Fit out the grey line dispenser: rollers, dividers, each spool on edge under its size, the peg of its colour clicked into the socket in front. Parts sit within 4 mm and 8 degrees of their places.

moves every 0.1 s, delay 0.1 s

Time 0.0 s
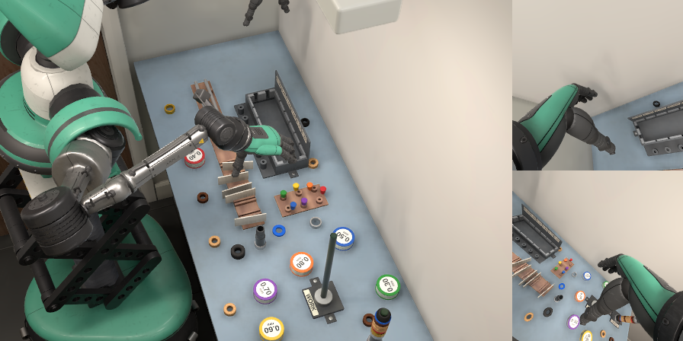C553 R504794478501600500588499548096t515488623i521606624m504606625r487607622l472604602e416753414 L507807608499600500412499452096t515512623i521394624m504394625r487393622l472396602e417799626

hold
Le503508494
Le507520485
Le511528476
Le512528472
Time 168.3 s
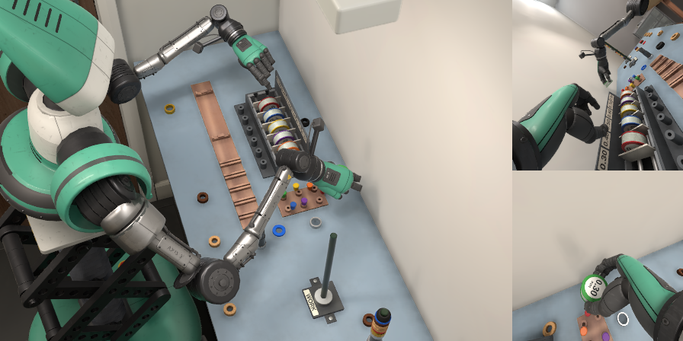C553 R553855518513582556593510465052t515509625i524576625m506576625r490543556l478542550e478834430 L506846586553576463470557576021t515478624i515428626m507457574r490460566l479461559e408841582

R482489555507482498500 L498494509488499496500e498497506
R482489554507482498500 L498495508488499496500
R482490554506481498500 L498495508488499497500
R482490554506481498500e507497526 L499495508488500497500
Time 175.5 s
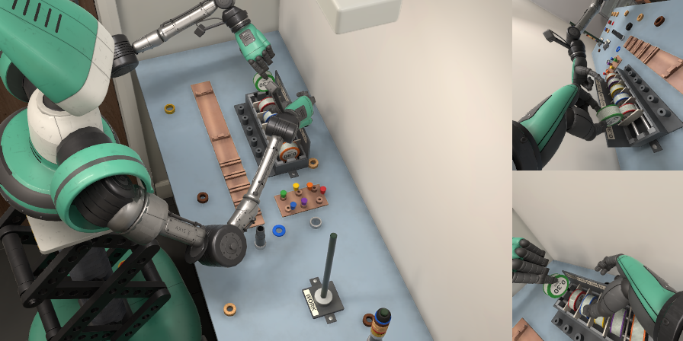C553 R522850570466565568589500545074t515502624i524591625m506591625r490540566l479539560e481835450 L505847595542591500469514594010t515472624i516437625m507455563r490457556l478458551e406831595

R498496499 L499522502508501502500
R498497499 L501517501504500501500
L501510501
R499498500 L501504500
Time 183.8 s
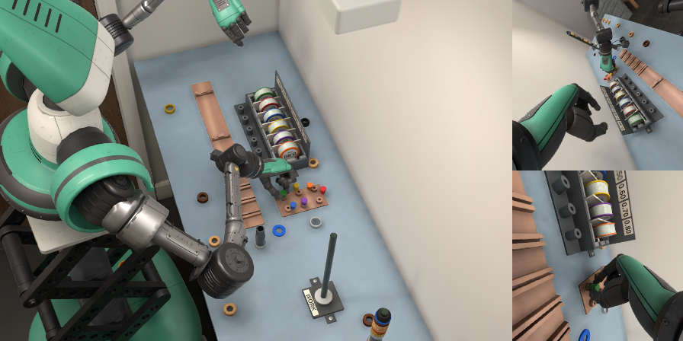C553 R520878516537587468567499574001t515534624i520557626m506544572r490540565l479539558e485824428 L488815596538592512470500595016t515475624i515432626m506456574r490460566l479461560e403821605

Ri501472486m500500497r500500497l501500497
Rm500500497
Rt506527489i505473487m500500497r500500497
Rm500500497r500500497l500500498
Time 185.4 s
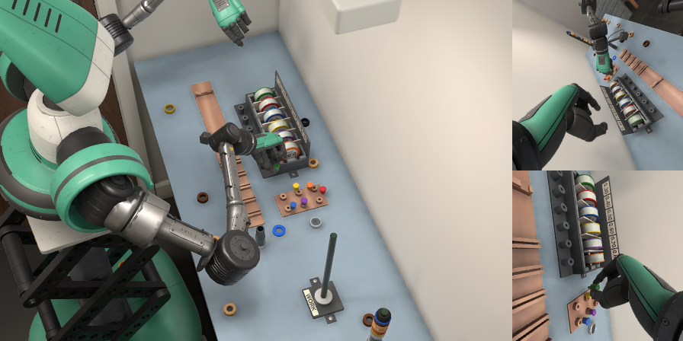C553 R513865534544587478547498588001t514534624i516556625m507545563r490542556l478541551e489822439 L488815596538592512470500595016t515475624i515432626m506456574r490460566l479461560e403821604

R480499549501479500500t507527488i505474487m500500499r499501499l500501500e503501529
R480499550502479500500e502500530
R480500550502479500500e501500530
R480500549502479500500e500499531
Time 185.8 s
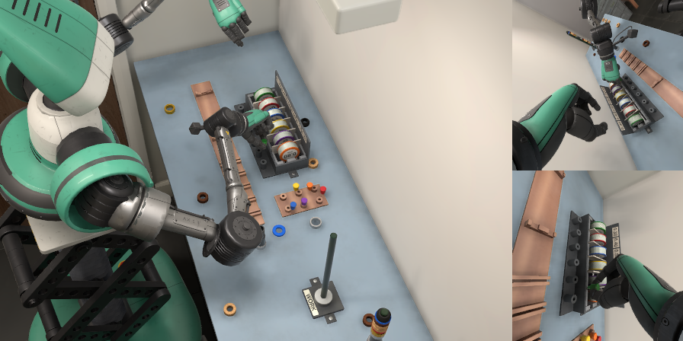C553 R504865554548587493520497598001t514534624i517556626m507545563r490543556l478542551e490822452 L488815596538592512470500595016t515475624i515432626m506456574r490460566l479461560e403821604

R480501549502479500500e499497532
R480501549502479500500
R480503549502479500500
R482505547502480500500
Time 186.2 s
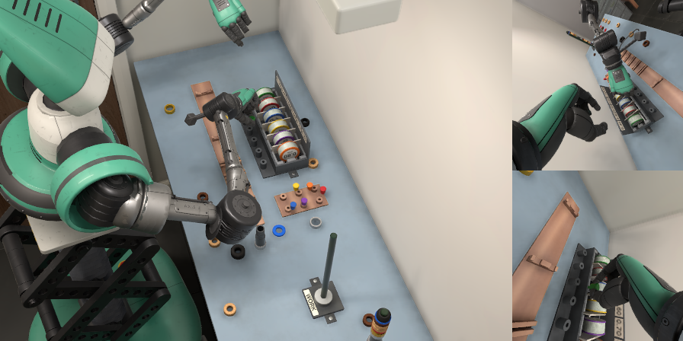C553 R496865575548587508491496600001t515534624i517556626m507545562r489543556l478542551e489821465 L488815596538592512470500595016t515475624i515432626m506456574r490460566l479461560e403821605

R484507542502482500500
R488510531501487500500
R493513518501492500500
R497513507
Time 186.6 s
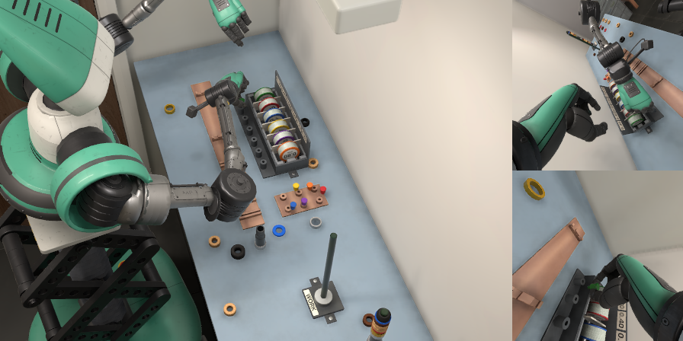C553 R490869591546587519470495595001t515534624i517556626m507545562r489543556l478542551e486820476 L488815596538592512470500595016t515475624i515432626m506456574r490460566l479461560e403821605

R499508502
R500503500
hold
hold
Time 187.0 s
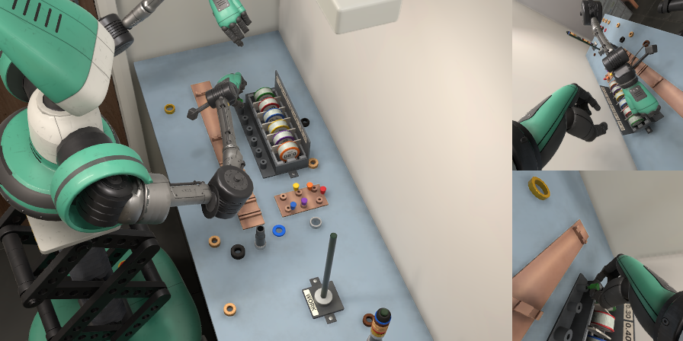C553 R489871592545587521468494595001t515534624i517556626m507545562r489543556l478542551e485821476 L488815596538592512470500595016t515475624i515432626m506456574r490460566l479461560e403821604

hold
hold
R501500499500499501500
R501502499
R501504500t508527489
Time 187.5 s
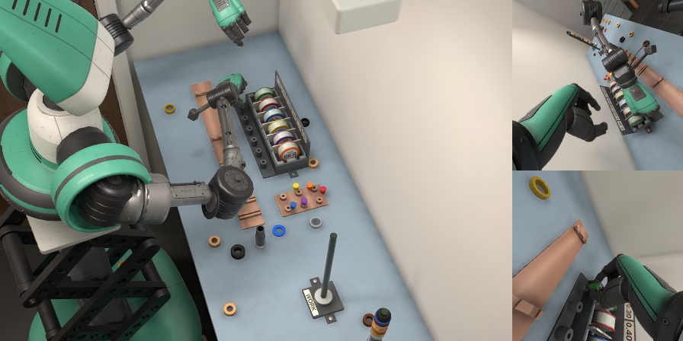C553 R490872591544587521468494594001t515534624i517556626m507545562r489543556l478542551e485821476 L488815596538592512470500595016t515475624i515432626m506456574r490460566l479461560e403821604

R500506500
R500507499
R500507498
R500506498500501500500
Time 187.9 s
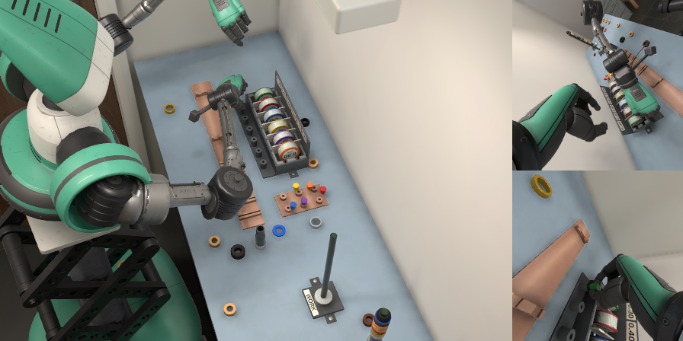C553 R490873592544587522467493594001t515534624i517556626m507545562r489543556l478542551e485821476 L488815596538592512470500595016t515475624i515432626m506456574r490460566l479461560e403821604

hold
R501505499
hold
hold
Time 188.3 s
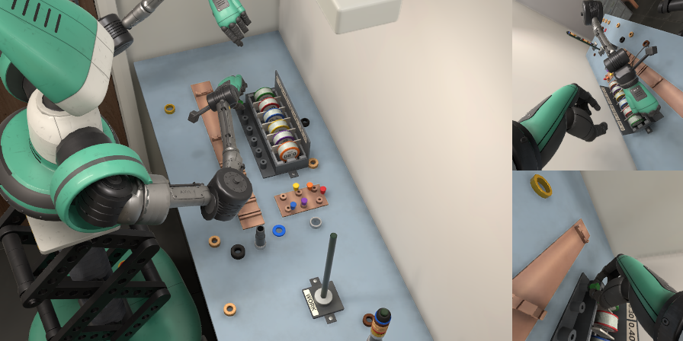C553 R490873592545587522468493594001t515534624i517556626m507545562r489543556l478542551e485822476 L488815596538592512470500595016t515475624i515432626m506456574r490460566l479461560e403821604

hold
Rm499500505
hold
Rm499500506
Rm500500506
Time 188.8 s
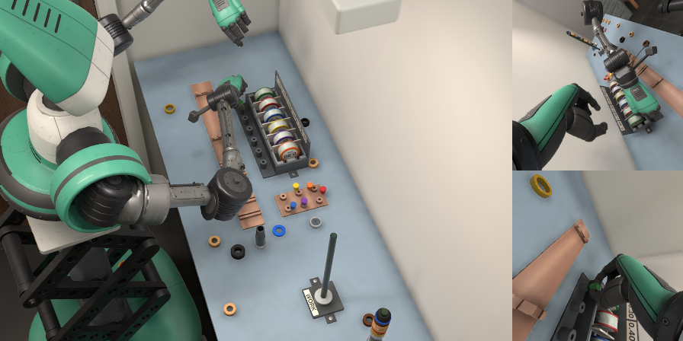C553 R490873592545587522468493594001t515534624i517556626m506545567r489543556l478542551e485822476 L488815596538592512470500595016t515475624i515432626m506456574r490460566l479461560e403821604

Rm500501506
Rm500501506
Rm499501506
Rm499502506
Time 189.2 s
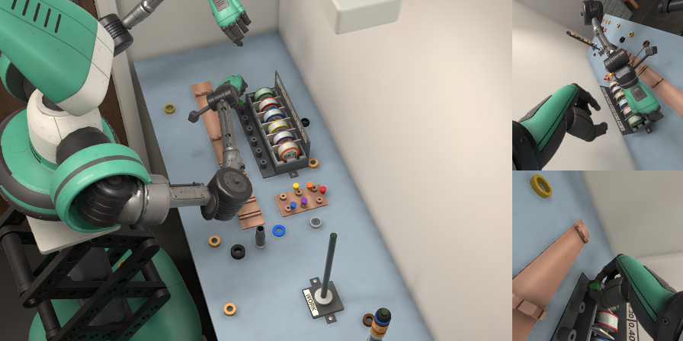C553 R490873592545587522468493594002t515534624i517556626m506545575r489543556l478542551e485822476 L488815596538592512470500595016t515475624i515432626m506456574r490460566l479461560e403821604

Rm500502506
Rm500503506
Rm500503506
Rm500503506
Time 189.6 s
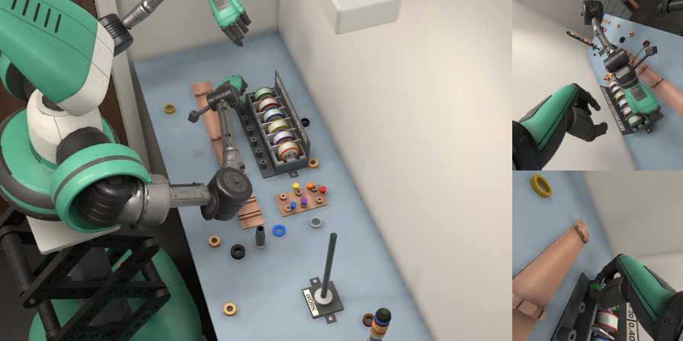C553 R490873592545587522468493594003t515534624i517556626m505548581r489543556l478542551e485822476 L488815596538592512470500595016t515475624i515432626m506456574r490460566l479461560e403821604

Rm500504506
Rm501495500
Rm500500504
Rm500505506
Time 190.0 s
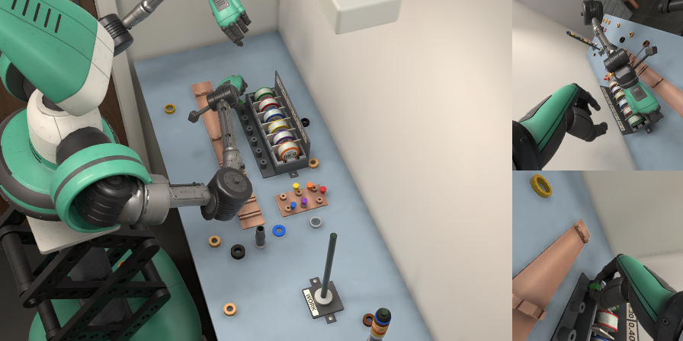C553 R490873592545587522468493594002t515534624i517556626m506547587r489543556l478542551e485822476 L488815596538592512470500595016t515475624i515432626m506456574r490460566l479461560e403821604

Rm499504506
Rm500505506
Rm500505506
Rm501505506
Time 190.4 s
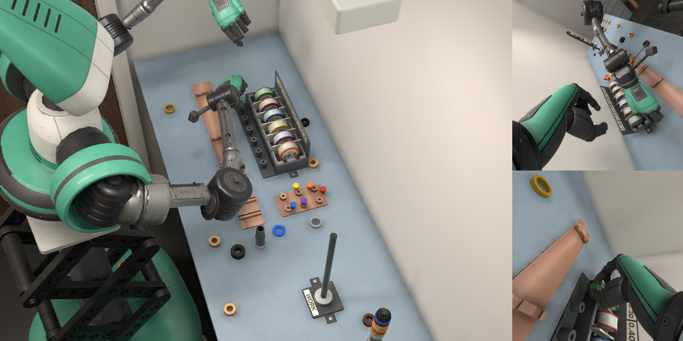C553 R490873592545587522468493594005t515535624i517556626m505552593r489543556l478542551e485822476 L488815596538592512470500595016t515475624i515432626m506456574r490460566l479461560e403821604

Rm500504505
hold
hold
Rm500495501
hold
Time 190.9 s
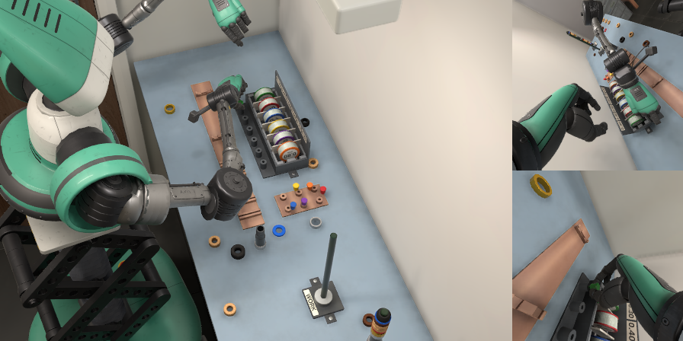C553 R490873592545587522468493594007t515534624i517556626m505557599r489543556l478542551e485822476 L488815596538592512470500595016t515475624i515432626m506456574r490460566l479461560e403821604

Rm500495501
Rm500494501
hold
Rm500496501
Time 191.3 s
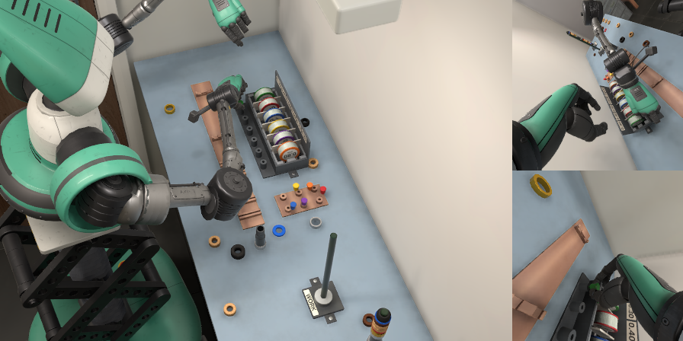C553 R490873592545587522468493594006t515534624i517556625m505554602r489543556l478542551e485822476 L488815596538592512470500595016t515475624i515432626m506456574r490460566l479461560e403821605

Ri503479490m499496502
hold
R501505498
hold
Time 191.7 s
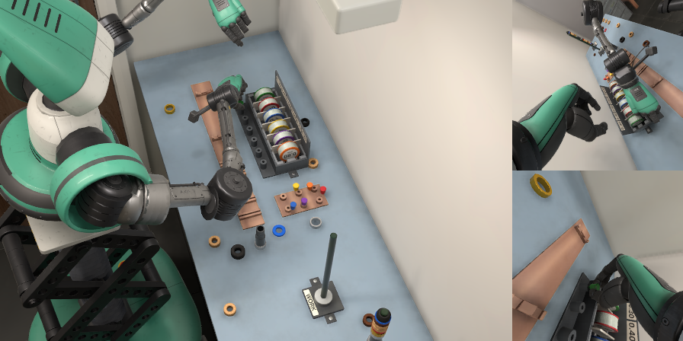C553 R490873592545587522468493594005t515534624i516556625m505552606r489543556l478542551e484822476 L488815596538592512470500595016t515475624i515432626m506456574r490460566l479461560e403821605

hold
Rm500494500
hold
Rm500494500
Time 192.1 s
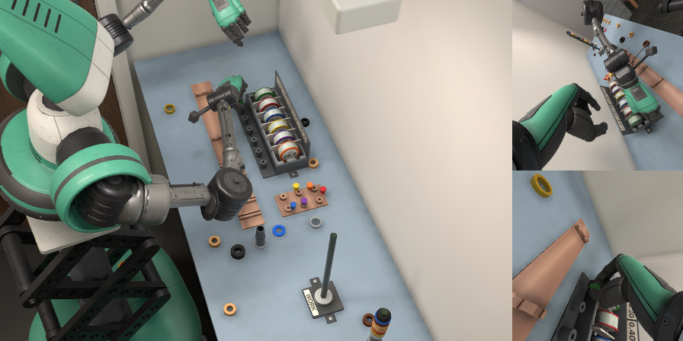C553 R490873591545587522468493594004t516535624i516557626m505550606r489543556l478542551e485822476 L488815596538592512470500595016t515475624i515432626m506456574r490460566l479461560e403821604

Rm500495501
Ri503486495m500496501
Ri503485494m500499502
Rm500501503
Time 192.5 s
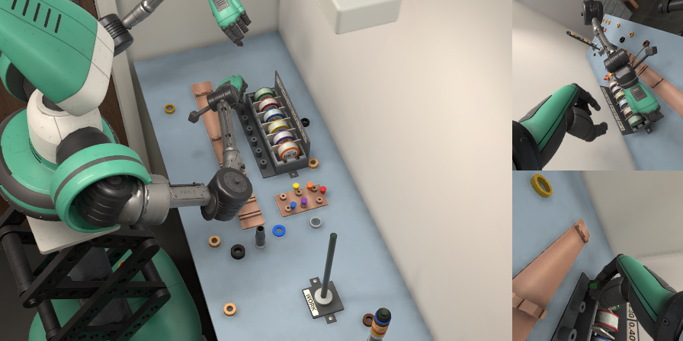C553 R490873591545587522468493594000t516535624i516557626m505543608r489543556l478542551e485822476 L488815596538592512470500595016t515475624i515432626m506456574r490460566l479461560e403821604

hold
hold
R500509499m500501503
R500514499i502483494
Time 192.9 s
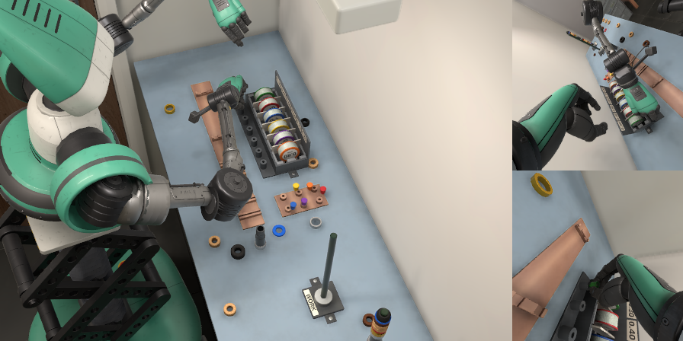C553 R490873591545587522468493594000t516538623i517561626m505544610r489543556l478542551e485822475 L488815596538592512470500595016t515475624i515432626m506456574r490460566l479461560e403821604

R500518498
R500521498i501484494m500502504
R500518499m500503504
Rm499504505
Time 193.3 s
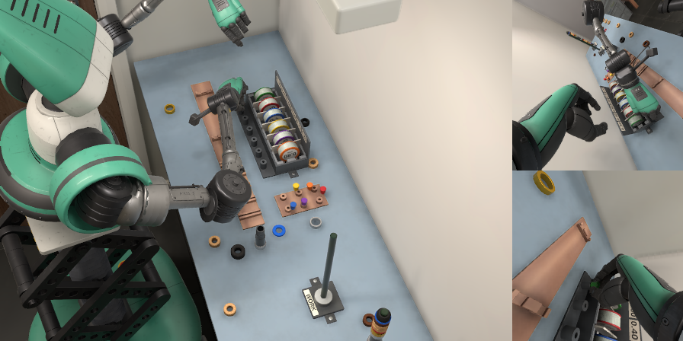C553 R490875591545586523468492594000t517538623i517560626m505543610r489543556l478542551e484823475 L488814595538592512470500595016t515475624i515432626m506456574r490460566l479461560e403821604

hold
hold
R500513500t504514495i502490497m500503502
R500510500e500498502
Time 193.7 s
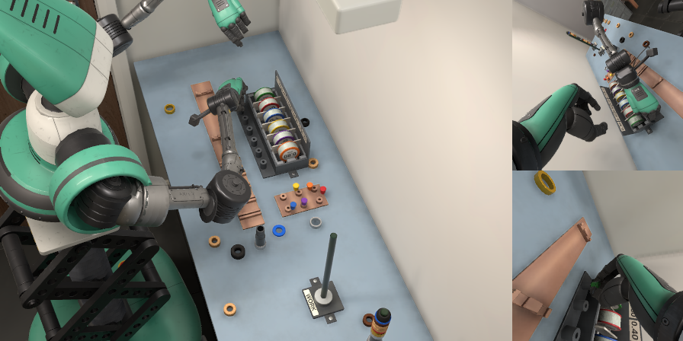C553 R490875591545586523468492594000t516538623i515561626m505543609r489543556l478542551e484823475 L488815595538592512470500595016t515475624i515432626m506456574r490460566l479461560e403821604

R500505502
R499501502
R499499502
R499497502t502509497i500494498
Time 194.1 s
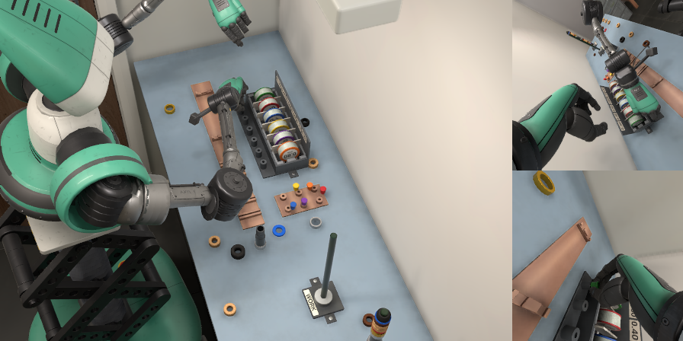C553 R490875591545587521468493595000t516538623i516561626m505544610r489543556l478542551e485821476 L488815596538592512470500595016t515475624i515432626m506456574r490460566l479461560e403821604

Rm500500501
hold
hold
R499499502t501505498i500497499
R499500502t500501500i501500500
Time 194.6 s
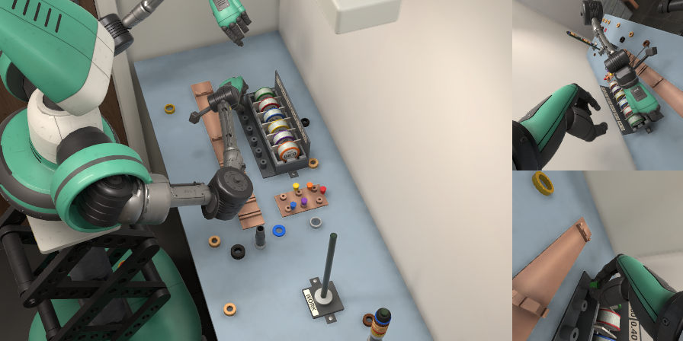C553 R490874591545587521468494595002t517536624i516561626m505544611r489543556l478542551e485821476 L488815596538592512470500595016t515475624i515432626m506456574r490460566l479461560e403821604

Rt500499500i500501500
Rt500499500i500502500
R499499501t500499500i499503500m500500499
R499497500t500498500i499504500m500499497r500500501
R500489500t500495500i499505500m500495483r500499502l500500503
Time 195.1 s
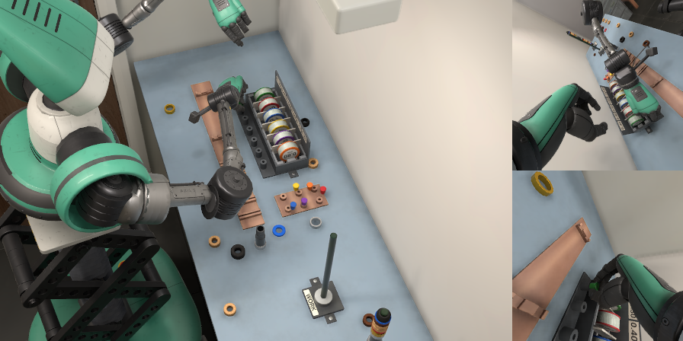C553 R490874592545587521468493595006t517533624i517562626m505545611r489543556l478542551e485821476 L488815596538592512470500595016t515475624i515432626m506456574r490460566l479461560e403821604

R501481498t499494500i499504500m500496475r500498506l500499504
R507473491t498494500m501498477r500499504l501497506
R514471481t499498500i499501500m501501484r501497504l501498503
R524472470499500500500m501503489r501498504
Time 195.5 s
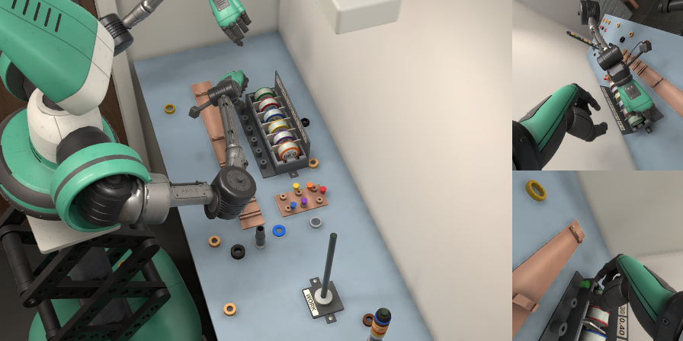C553 R492866589545587521468493595012t516527624i516566626m506541585r490541561l478540556e487819474 L488815596538592512470500595016t515475624i515432626m506456574r490460566l479461560e403821604

R529477462m500502493l500500502
R533483457499500500500m500501496r500500502
R533489456499500500500m500500498r500501502e512486458
R534494455498500500500m500500498l501499502
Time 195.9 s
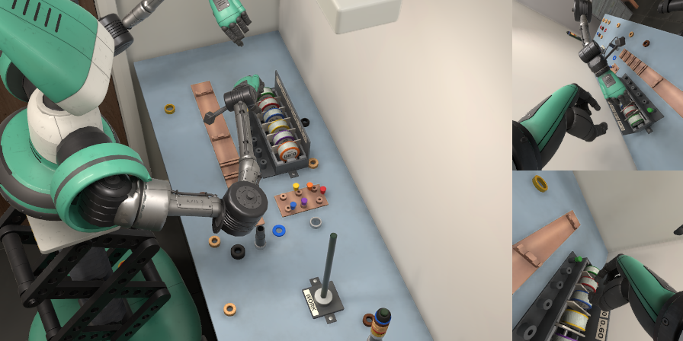C553 R503857574545587521468494594013t515527624i515566626m506543576r490539564l478540558e493813460 L488815596538592512470500595016t515475624i515432626m506456574r490460566l479461560e403821604

R535496455
R534499455
R534500455499501500500
R534501455
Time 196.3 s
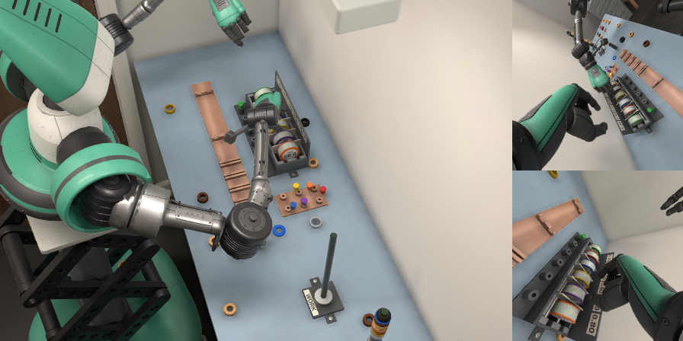C553 R519856554545587519468496595013t515527624i515566626m506544575r491540566l479539560e495808440 L488815596538592512470500595016t515475624i515432626m506456574r490460566l479461560e403821604

R534503455498500500500
R534505455
R534508456e494492473
R534513457499501499500
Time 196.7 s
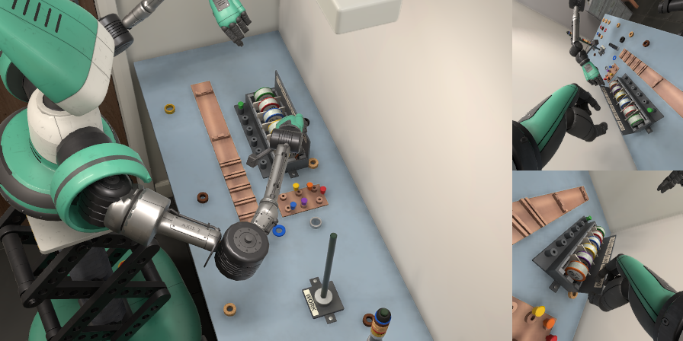C553 R533858536545587518468497595013t515527624i515566626m506544575r491540566l479539560e493805427 L488815596538592512470500595016t515475624i515432626m506456574r490460566l479461560e403821604

R532518460
R526524465
R521524473499500500500
R512521483
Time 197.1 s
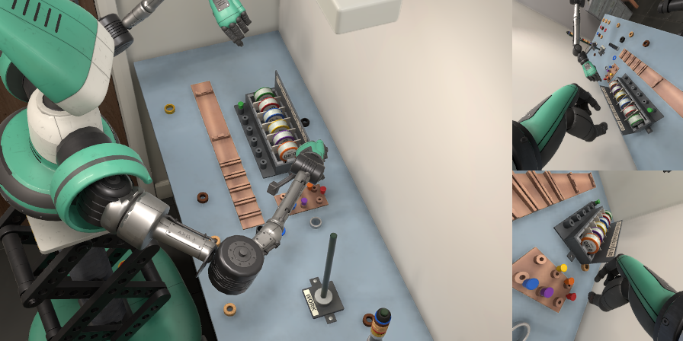C553 R543865523546587517469498595013t515527624i515566626m506544575r491540566l479539560e491806422 L488815596538592512470500595016t515475624i515432626m506456574r490460566l479461560e403821604

R505517492
R501510498
R500504500
hold
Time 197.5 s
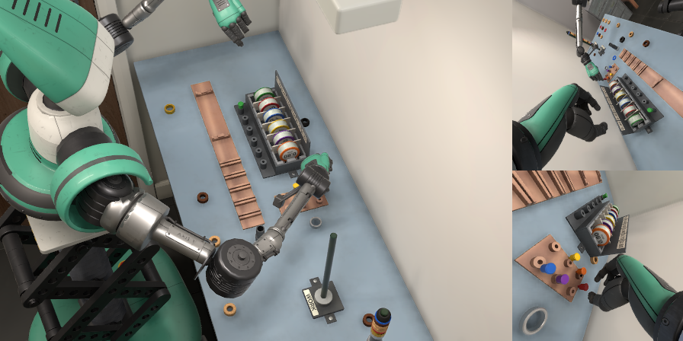C553 R546871520546587516469499595013t515527624i515566626m506544575r491540566l479539560e490808421 L488815596538592512470500595016t515475624i515432626m506456574r490460566l479461560e403821604

R500500500
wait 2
R500504499
R500508498499501500500
R500512499
R499513500
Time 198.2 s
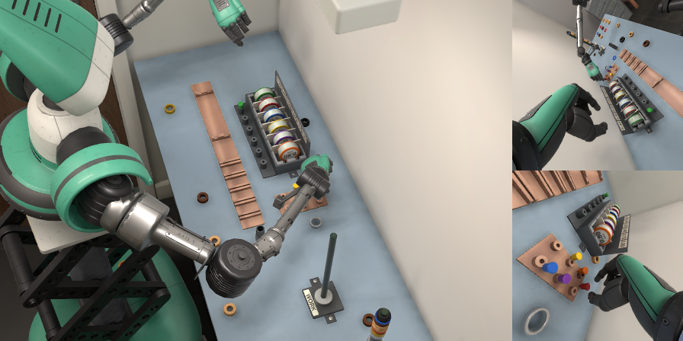C553 R546873519546587516469499595013t515527624i515566626m506544575r491540566l479539560e490809422 L488815596538592512470500595016t515475624i515432626m506456574r490460566l479461560e403821604

R499513500
R500510499
R500505500
hold
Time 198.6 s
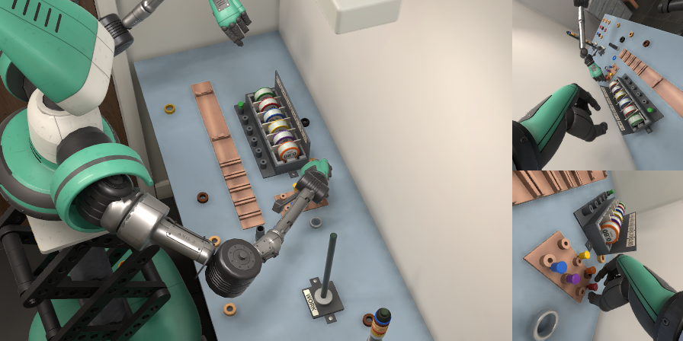C553 R546878519546587515470500595013t515527624i515566626m506544575r491540566l479539560e490811423 L488815596538592512470500595016t515475624i515432626m506456574r490460566l479461560e403821604

hold
hold
Rt499504500i500494500
hold
Rt500504500i501493499
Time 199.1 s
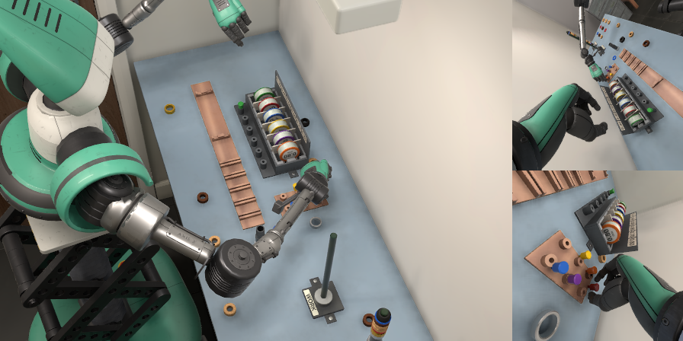C553 R546878519546587515469500595010t515529624i515564626m506544575r491540566l479539560e490811423 L488815596538592512470500595016t515475624i515432626m506456574r490460566l479461560e403821604

Rt500504500i501493499
Rt500504500
Rt500499500i499500500
Rt501510497i501491497m500500498r499500499l500500499
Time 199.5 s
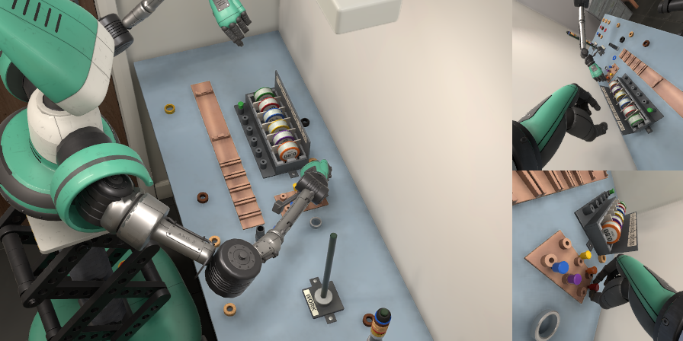C553 R546878519546587515469500595004t515532624i516558626m506543575r491540566l479539560e490811423 L488815596538592512470500595016t515475624i515432626m506456574r490460566l479461560e403821604

Rt502520493i503481492m500500497r500500497l500500498
Rt503527488i505474487m500500497l501500497
Rt503526489m500500497r500500497
Rt503526489i505474487m500500497r500500497l501501497
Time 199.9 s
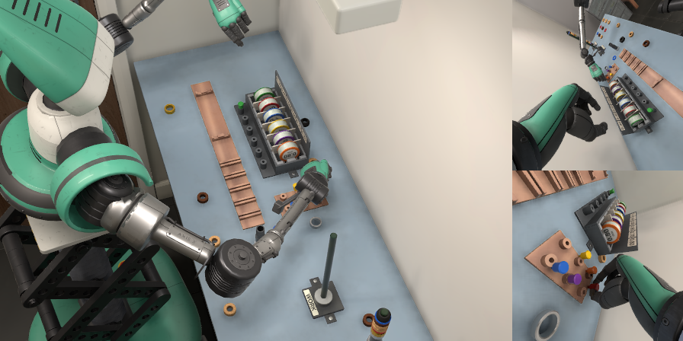C553 R546878519546587515469500595001t515534624i516557625m506544572r490540563l479539558e490811423 L488815596538592512470500595016t515475624i515432626m506456574r490460566l479461560e403821604

Rm500500497
Rm500500497r500500497l500500498
Rm500500497r500500497l500500498
hold
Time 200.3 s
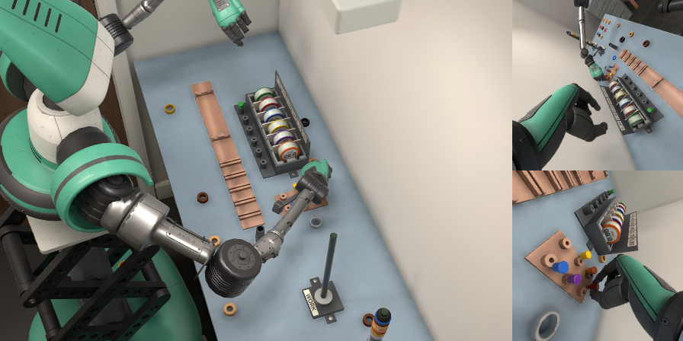C553 R546878519546587515469500595001t515534623i517556625m506544568r491540560l479539555e490811423 L488815596538592512470500595016t515475624i515432626m506456574r490460566l479461560e403821604

R500498499m500500497r500501498l500501498
R500490499
R499479501
R495468506m500501497r499501499l500501499e504485496
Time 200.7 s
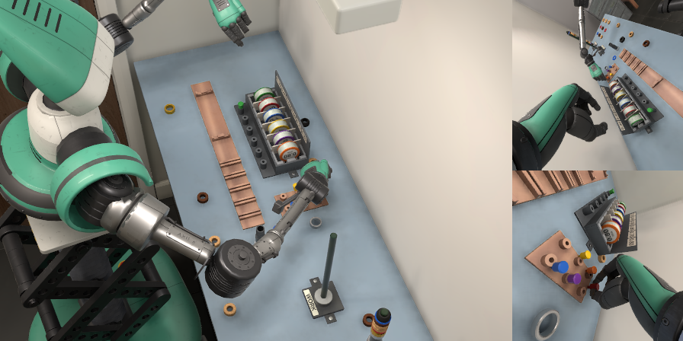C553 R546877519546587515469500595001t515534623i517556625m506544566r491540558l479540552e490811422 L488815596538592512470500595016t515475624i515432626m506456574r490460566l479461560e403821604

R489463513
R479466524501499500500
R471471535t504526489r500501499l500501499
R465479542
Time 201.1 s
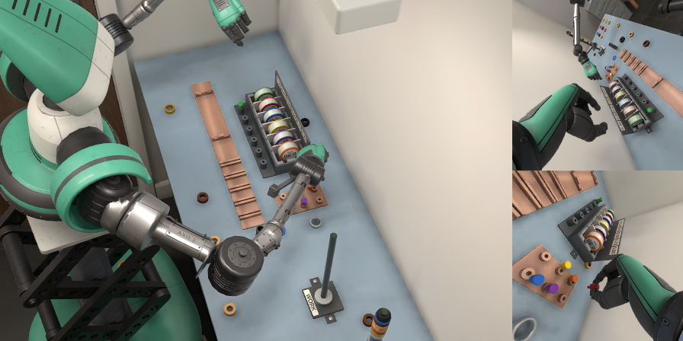C553 R540863526546587516469499595001t515534623i517556625m506545563r490541557l478541552e492805423 L488815596538592512470500595016t515475624i515432626m506456574r490460566l479461560e403821604

R463486544501500500500
R462493545502500500500e508503527
R462496545
R461498545
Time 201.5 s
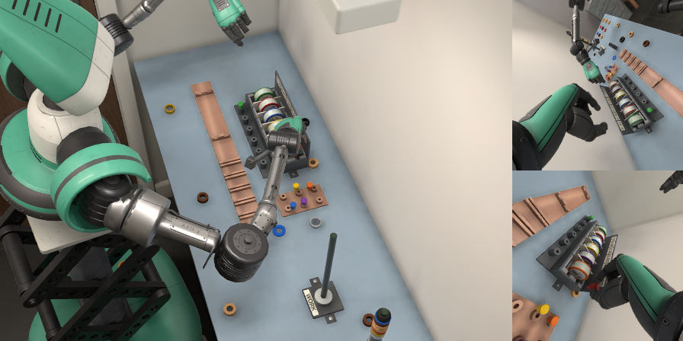C553 R527858541546587517469498595001t515534623i517556625m506545563r490542556l478542551e494806430 L488815596538592512470500595016t515475624i515432626m506456574r490460566l479461560e403821604

R461500545502499501500
R461502546
R462505545
R462510544501500500500
